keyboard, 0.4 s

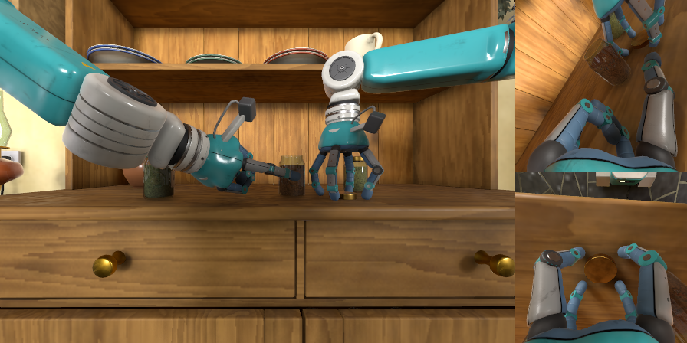R 159 37 338, 0 100 0, -75 0 67, 65, tips 0 -39 123, 39 0 123, 0 40 123, -41 0 123. L 0 7 333, 64 26 72, 75 -1 -66, 95, tips 0 78 121, -18 0 77, 0 -30 123, 10 0 99. Head -3 0. Camera 909, 0 0 100, 100 0 0

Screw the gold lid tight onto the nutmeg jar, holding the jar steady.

R> x31 thumb 0 9 0 index -9 0 0 middle 0 -8 0 ring 9 0 0 L> d35 f8 w38 l1
